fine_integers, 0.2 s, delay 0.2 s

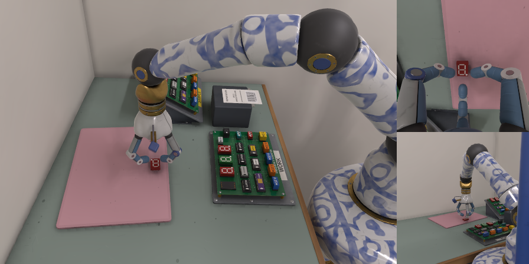R 604 -99 33, 0 0 -100, 92 -40 0, 33, tips 0 -24 132, 21 12 132, -21 12 133. Base. Camera 534 484 594, -5 -78 -63, -100 1 6
60382,-9909,3252,-26245,-17244,74,3273,0,-2434,13248,2083,1201,13234,-2139,1240,13268,0,0,0

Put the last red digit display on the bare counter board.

60408,-9901,1668,-26257,-17248,64,3266,0,-2428,13248,2057,1183,13229,-2146,1251,13261,-1,17,1
